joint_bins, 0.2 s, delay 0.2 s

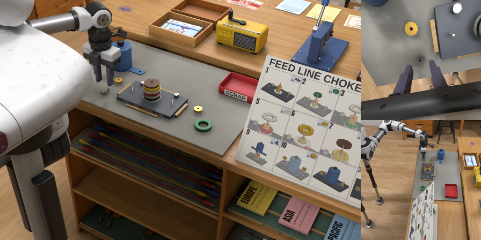R joints -81 100 90 103 80 87 -28, 678 242 68, 1 0 -100, 11 -99 0, 35. Torso joints 476. Base. Camera -223 -704 929, 64 46 -62, 59 -80 2

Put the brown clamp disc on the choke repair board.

143 133 125 126 122 130 114 148 128 128 128 128
